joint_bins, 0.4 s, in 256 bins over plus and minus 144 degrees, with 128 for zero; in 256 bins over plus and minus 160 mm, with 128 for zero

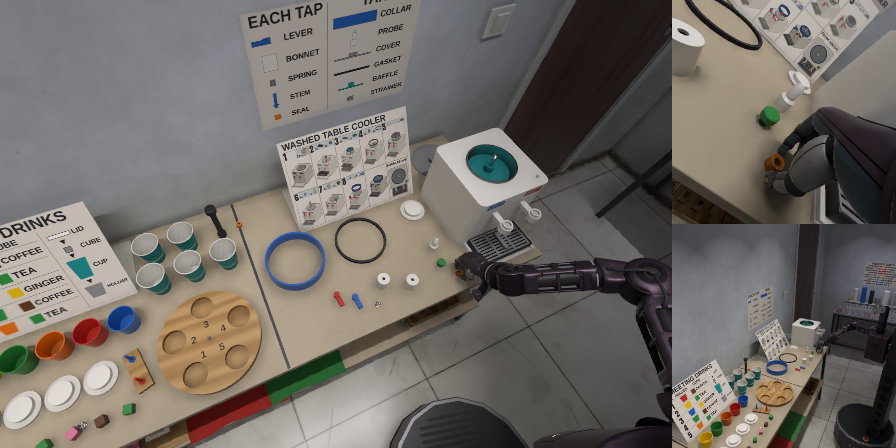R joints 89 23 -112 99 38 -56 86, 556 7 18, 10 2 -100, 97 23 10, 13, tips 13 21 105, 13 57 106, 6 37 62, -8 33 56, -18 33 50. Torso joints 552. Base. Camera 184 473 988, 52 -11 -85, -17 -99 2

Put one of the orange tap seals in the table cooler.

128 128 128 128 128 128 128 0 127 131 128 129 120 127 128 128 128 128 128 128 128 128 128 128 128 128 128
